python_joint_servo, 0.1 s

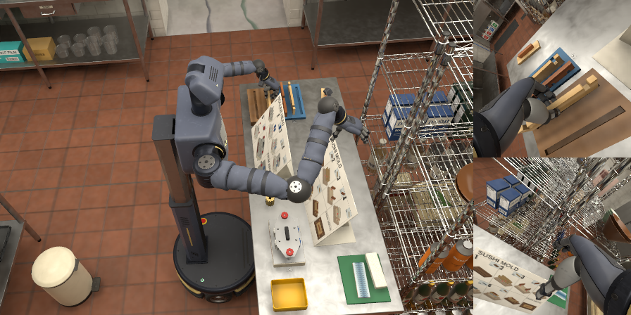R joints 95 25 -67 90 -119 97 -123, 607 -84 488, 0 0 -100, 100 0 0, 96, tips 15 -12 123, 21 106 124, 4 106 125, -13 107 122, -28 104 102. L joints -27 55 24 92 64 -60 -16, 360 568 87, -22 3 -98, -98 3 22, 7, tips 16 -35 125, 22 -57 124, 3 -57 123, -10 -40 66, -22 -39 60. Torso joints 896. Base. Camera 196 -1121 1758, -2 61 -79, 100 -4 -5
right.servo_j([1.661, 0.443, -1.174, 1.574, -2.072, 1.692, -2.143])
right.gripper.move(0.096)
right.move_thumb(0.015, -0.012, 0.123)
right.move_index(0.021, 0.106, 0.124)
right.move_middle(0.004, 0.106, 0.125)
right.move_ring(-0.013, 0.107, 0.122)
right.move_little(-0.028, 0.104, 0.102)
left.servo_j([-0.466, 0.954, 0.414, 1.600, 1.111, -1.048, -0.276])
left.gripper.move(0.007)
left.move_thumb(0.016, -0.035, 0.125)
left.move_index(0.022, -0.057, 0.124)
left.move_middle(0.003, -0.057, 0.123)
left.move_ring(-0.010, -0.040, 0.066)
left.move_little(-0.022, -0.039, 0.060)
torso.move(0.896)
base.move(0.000, 0.000, 0.000)

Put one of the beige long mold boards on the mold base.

right.servo_j([1.661, 0.444, -1.174, 1.575, -2.071, 1.693, -2.143])
left.servo_j([-0.466, 0.946, 0.411, 1.607, 1.094, -1.046, -0.252])
left.gripper.move(0.000)
left.move_thumb(0.017, -0.050, 0.121)
left.move_index(0.021, -0.050, 0.121)
left.move_middle(0.004, -0.050, 0.119)
left.move_ring(-0.010, -0.040, 0.065)
left.move_little(-0.021, -0.038, 0.060)
